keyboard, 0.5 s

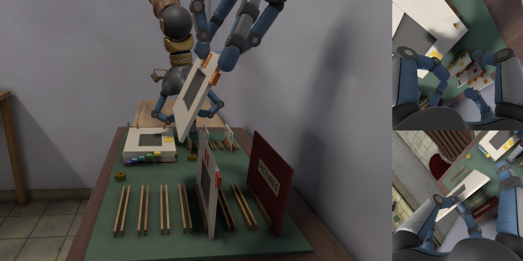R 25 34 464, -42 91 -6, 90 42 11, 0, tips 0 -9 178, 116 0 177, 0 10 178, -116 0 177. L -4 266 760, 17 99 2, -13 0 99, 94, tips 0 59 179, 34 0 132, 0 -54 174, -35 0 132. Base. Camera 1217, 2 34 94, 100 -5 0

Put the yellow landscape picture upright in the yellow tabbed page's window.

L> f6 thumb 0 -3 -1 middle 0 0 2
